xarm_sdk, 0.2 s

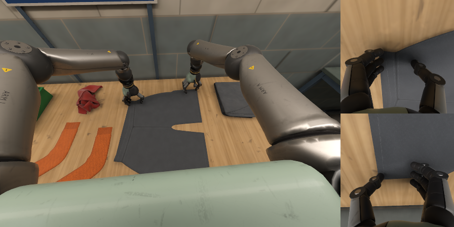R 705 -207 24, 0 0 -100, 0 100 0, 59, tips 0 -40 145, 23 38 147, 0 38 147, -23 38 147. L 626 188 21, 1 2 -100, -10 -100 -2, 62, tips 0 41 145, 23 -39 146, 0 -39 146, -23 -39 146. Base. Head -5 57. Camera 127 -6 620, 54 -5 -84, -9 -100 0
right.set_servo_cartesian([704.7, -207.4, 23.8, -179.8, 0.1, 180.0])
right.set_gripper_position(401)
right.move_thumb(0.0, -39.6, 145.2)
right.move_index(23.0, 37.6, 146.6)
right.move_middle(0.0, 37.6, 146.6)
right.move_ring(-23.0, 37.6, 146.6)
left.set_servo_cartesian([625.7, 187.6, 21.1, -178.9, -0.3, -5.5])
left.set_gripper_position(419)
left.move_thumb(0.0, 40.9, 145.1)
left.move_index(23.0, -38.9, 146.5)
left.move_middle(0.0, -38.9, 146.4)
left.move_ring(-23.0, -38.9, 146.5)
base.move(0.0, 0.0, 0.0)
head.move(-5.0, 57.0)

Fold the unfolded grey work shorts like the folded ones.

right.set_servo_cartesian([705.5, -207.8, 21.8, -179.8, 0.2, 180.0])
right.move_thumb(0.0, -39.5, 145.3)
right.move_index(23.0, 37.5, 146.6)
right.move_middle(0.0, 37.5, 146.6)
right.move_ring(-23.0, 37.5, 146.6)
left.set_servo_cartesian([625.9, 187.7, 18.7, -178.9, -0.3, -5.5])
left.set_gripper_position(420)
left.move_thumb(0.0, 40.8, 145.2)
left.move_index(23.0, -39.6, 146.5)
left.move_middle(0.0, -39.6, 146.5)
left.move_ring(-23.0, -39.6, 146.5)
base.move(0.1, -0.1, 0.0)
head.move(-4.9, 56.9)
